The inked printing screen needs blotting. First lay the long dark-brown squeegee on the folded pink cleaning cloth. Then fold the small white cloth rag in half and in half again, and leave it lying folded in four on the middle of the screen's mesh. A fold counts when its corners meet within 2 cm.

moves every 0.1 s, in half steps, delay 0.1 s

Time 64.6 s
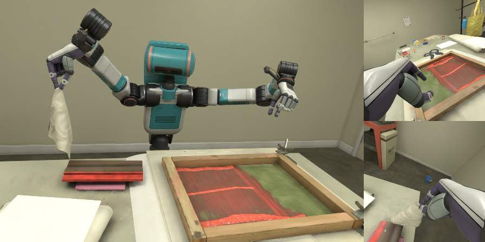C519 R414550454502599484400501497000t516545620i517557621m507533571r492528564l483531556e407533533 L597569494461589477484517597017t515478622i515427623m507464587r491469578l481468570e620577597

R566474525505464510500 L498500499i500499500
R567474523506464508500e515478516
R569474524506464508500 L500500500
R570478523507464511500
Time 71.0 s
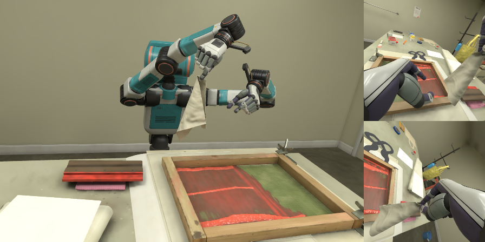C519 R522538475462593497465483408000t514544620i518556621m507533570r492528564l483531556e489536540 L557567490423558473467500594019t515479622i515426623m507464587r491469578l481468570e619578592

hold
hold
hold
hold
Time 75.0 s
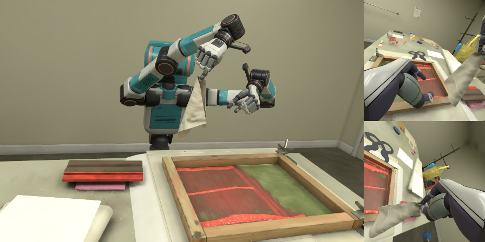C519 R522538475462593497465483408000t514544620i518556621m507533570r492528564l483531556e489536540 L557567490423558473466500594019t515479622i515426623m507464587r491469578l481468570e619578592

hold
hold
hold
L499498502
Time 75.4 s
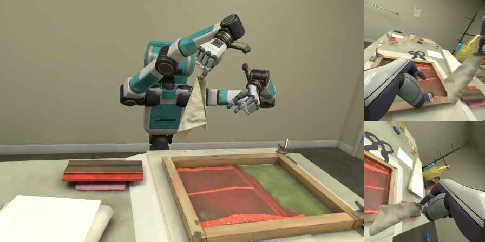C519 R522537475462593497465483408000t514544620i518556621m507533570r492528564l483531556e489536540 L557567490423558473467500594019t515479622i515426623m507464587r491469578l481468570e619578592

hold
L502500501
hold
hold
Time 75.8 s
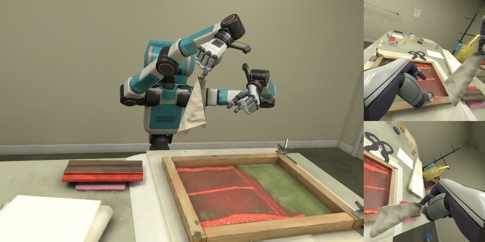C519 R522537475462593497465483408000t514544620i518556621m507533570r492528564l483531556e490537541 L557567490423558473466500594019t515479622i515426623m507464587r491469578l481468570e619578592

L500498500
hold
L497498500
hold
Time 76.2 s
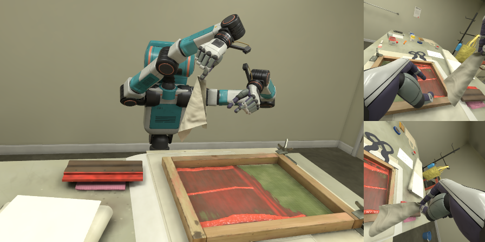C519 R522538475462593497465483408000t514544620i518556621m507533570r492528564l483531556e489536540 L557567490423558473466500594019t515479622i515426623m507464587r491469578l481468570e619578592

hold
hold
hold
hold
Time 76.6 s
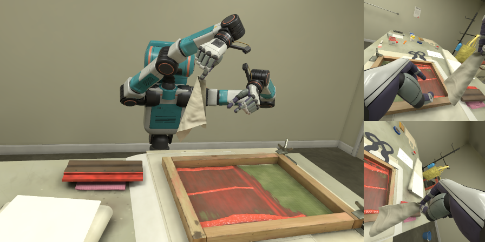C519 R522538475462593497465483408000t514544620i518556621m507533570r492528564l483531556e489536540 L557567490423558473466500594019t515479622i515426623m507464587r491469578l481468570e619578592

hold
hold
hold
hold
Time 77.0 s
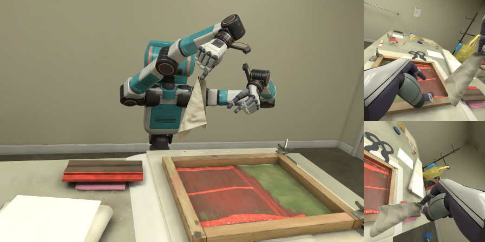C519 R523538475462593497465483408000t514544620i518556621m507533570r492528564l483531556e489536540 L557567490423558472466500594019t515479622i515426623m507464587r491469578l481468570e619578593

L499500502
L498500499
hold
hold
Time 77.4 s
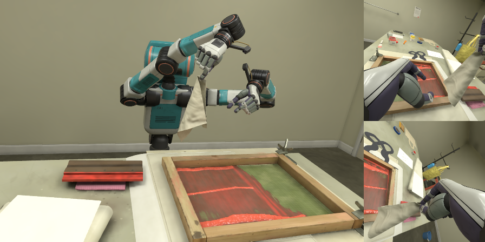C519 R522538475462593497465483408000t514544620i518556621m507533570r492528564l483531556e489536540 L557567490423558473467500594019t515479622i515426623m507464587r491469578l481468570e619578592

hold
hold
hold
hold
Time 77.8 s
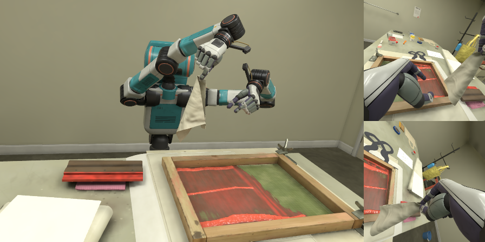C519 R522538475462593497465483408000t514544620i518556621m507533570r492528564l483531556e489536540 L557567490423558473467500594019t515479622i515426623m507464587r491469578l481468570e619578592

hold
hold
hold
hold
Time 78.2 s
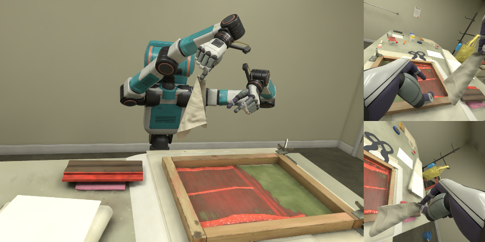C519 R522538475462593497465483408000t514544620i518556621m507533570r492528564l483531556e489536540 L557567490423558473467500594019t515479622i515426623m507464587r491469578l481468570e619578592

hold
hold
hold
L500498503
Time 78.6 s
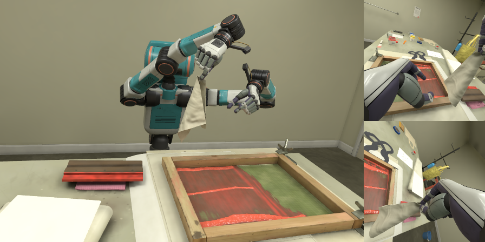C519 R522538475462593497465483408000t514544620i518556621m507533570r492528564l483531556e489536540 L557567490423558473467500594019t515479622i515426623m507464587r491469578l481468570e619578592

hold
L502500501
hold
hold
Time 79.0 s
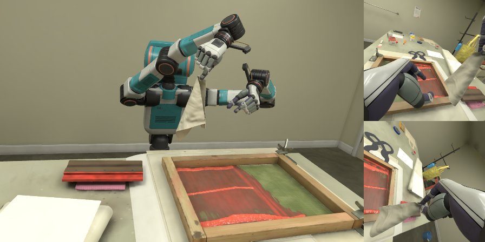C519 R522538475462593497465483408000t514544620i518556621m507533570r492528564l483531556e490537541 L557567490423558473466500594019t515479622i515426623m507464587r491469578l481468570e619578592

hold
hold
hold
hold
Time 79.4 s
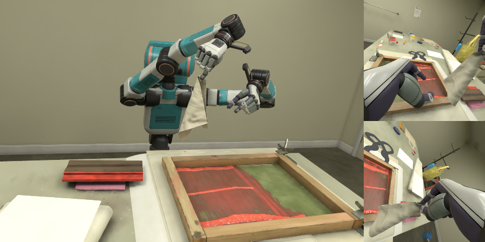C519 R523538475462593497465483408000t514544620i518556621m507533570r492528564l483531556e490537540 L557567490423558472466500594019t515479622i515426623m507464587r491469578l481468570e619578592

R496498502500494500500
R496498502500488500500
R496498502500486500500 L497498500
R500500503501482498500e456484481
